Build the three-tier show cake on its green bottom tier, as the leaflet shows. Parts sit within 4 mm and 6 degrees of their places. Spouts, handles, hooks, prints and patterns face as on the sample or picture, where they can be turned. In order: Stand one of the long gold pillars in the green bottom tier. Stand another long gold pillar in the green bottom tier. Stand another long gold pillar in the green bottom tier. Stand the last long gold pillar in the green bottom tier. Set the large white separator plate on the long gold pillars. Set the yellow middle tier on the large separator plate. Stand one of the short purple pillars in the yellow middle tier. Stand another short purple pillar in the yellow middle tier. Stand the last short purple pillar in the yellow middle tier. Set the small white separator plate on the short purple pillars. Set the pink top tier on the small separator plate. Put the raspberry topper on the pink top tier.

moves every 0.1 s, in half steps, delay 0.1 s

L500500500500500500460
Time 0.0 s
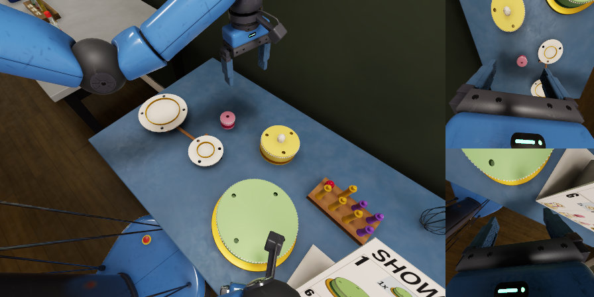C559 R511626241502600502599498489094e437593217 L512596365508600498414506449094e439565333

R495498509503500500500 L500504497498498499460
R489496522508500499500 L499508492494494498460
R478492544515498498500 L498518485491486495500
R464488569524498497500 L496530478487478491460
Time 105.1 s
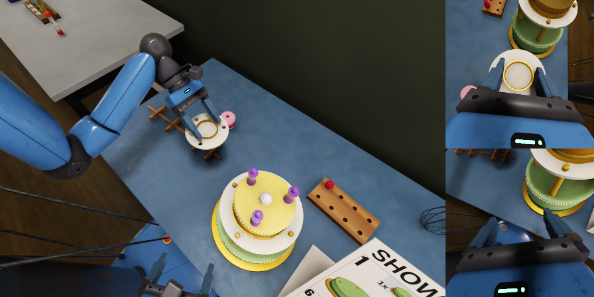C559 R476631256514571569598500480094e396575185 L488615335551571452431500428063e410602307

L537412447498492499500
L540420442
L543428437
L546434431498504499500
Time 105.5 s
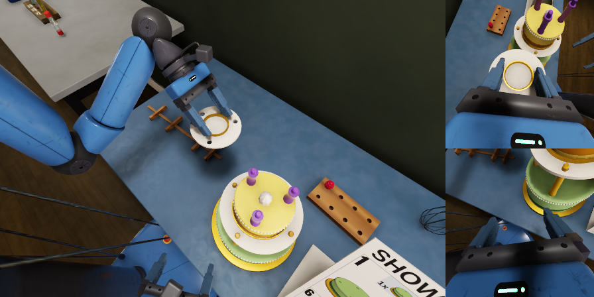C559 R476631256514571569598500480094e396575184 L496597323553571454434500425063e415602311

L549442426498510499500
L551454418498516499500
L552468416498522499500
L542488430500522500500
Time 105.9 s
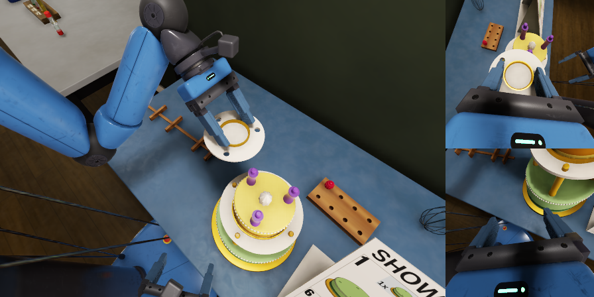C559 R476631256514571569598500480094e396575184 L507585306549571449428500431063e428600314

L530504448500518500500
L517512473498510499500
L507512490498504499500
L501508498500502500500
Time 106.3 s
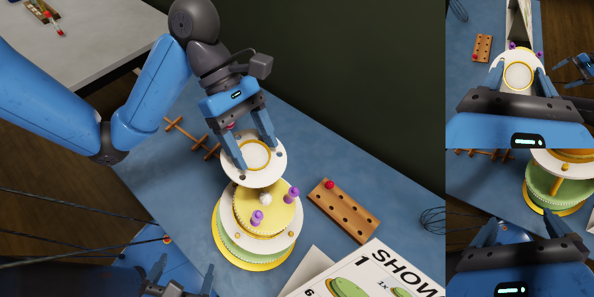C559 R476631256514571569598500480094e396575184 L513586296543571444421500439063e431599314

L500504500
L500502500
hold
hold
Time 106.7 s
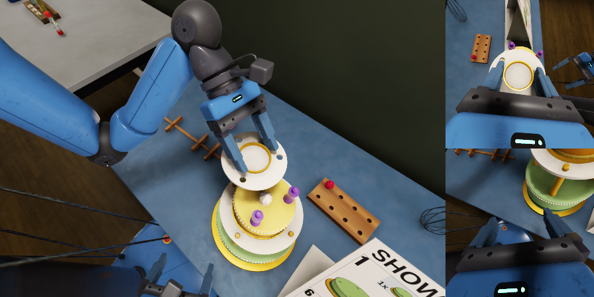C559 R476631256514571569598500480094e396575185 L513587296543571444420500440063e431599314

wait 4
L499500502
hold
hold
L500498500
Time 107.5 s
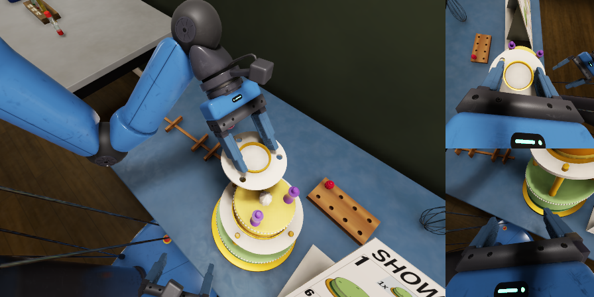C559 R476631256514571569598500480094e396575185 L513587296543571444420500439063e431599314

hold
L501498498
L505490491
L509478480500502500500
L518466462499504497500
L525464450
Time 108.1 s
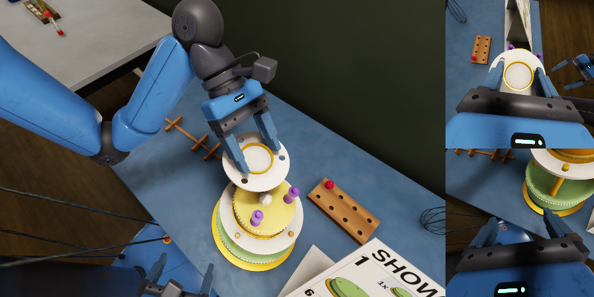C559 R476631256514571569598500480094e396575185 L514583293542571443420500440063e435598313

L524484451498502499500
L519510460498504499500
L511532474
L504542488
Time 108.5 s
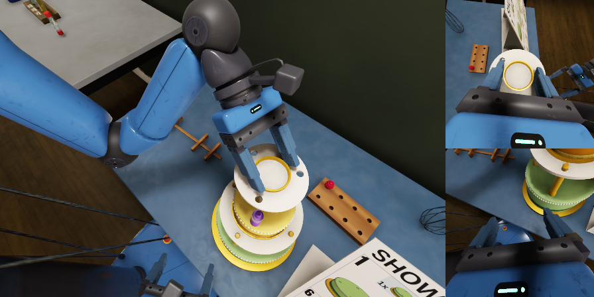C559 R476631256514571569598500480094e396575184 L519582283541570442418500442063e437598311

L499538497
L498528499
L500522500
L500522500
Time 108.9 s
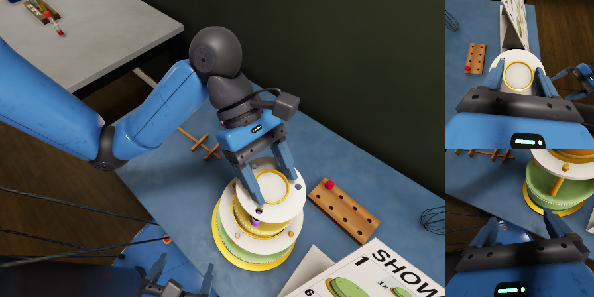C559 R476631256514571569598500480094e396575185 L519590282542570441418500442063e432599310

L500520500
L500518500
L500510500
hold
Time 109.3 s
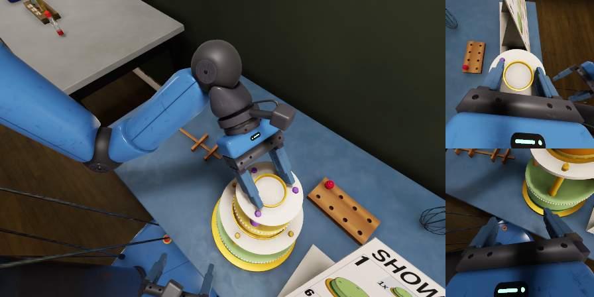C559 R476631256514571569598500480094e396575185 L519594282542570441418500442063e430600310

L500502500
hold
L500502500500500500510
L500500500500500500509
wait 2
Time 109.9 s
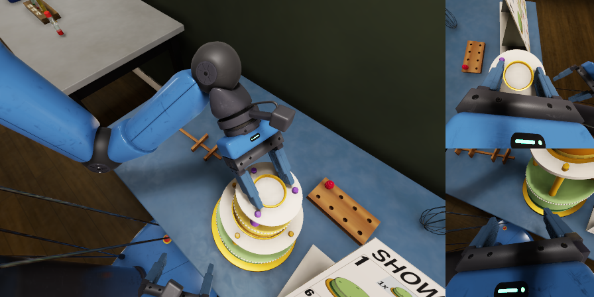C559 R476631256514571569598500480094e396575185 L519594282542570441419500442067e430600310

hold
hold
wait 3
L500484500
L500464504
